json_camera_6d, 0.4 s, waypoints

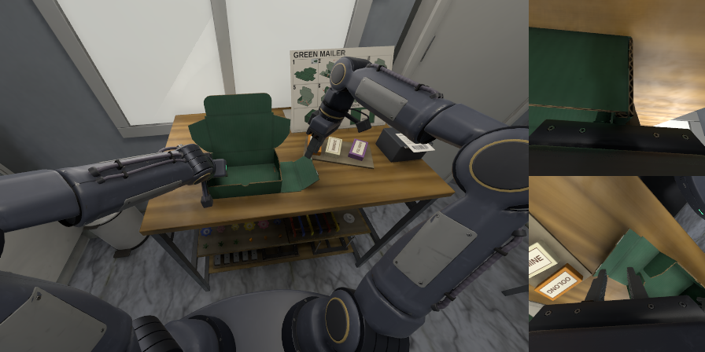R 146 -75 592, -21 67 71, -64 45 -62, 32. L -167 -12 636, -6 5 100, -99 8 -6, 14. Base. Camera 486, 0 -67 -74
{"right": {"position": [0.146, -0.075, 0.592], "rotation": [0.739, 0.584, -0.335, -0.640, 0.455, -0.619], "gripper": 0.032}, "left": {"position": [-0.167, -0.012, 0.636], "rotation": [0.084, 0.995, -0.048, -0.995, 0.081, -0.061], "gripper": 0.014}, "base": [0.000, 0.000, 0.000]}

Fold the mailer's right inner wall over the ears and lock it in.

{"right": {"position": [0.189, -0.088, 0.614], "rotation": [0.521, 0.729, -0.443, -0.807, 0.253, -0.534], "gripper": 0.032}, "left": {"position": [-0.169, -0.009, 0.643], "rotation": [0.085, 0.996, -0.021, -0.994, 0.083, -0.070], "gripper": 0.014}, "base": [0.000, 0.000, 0.000]}
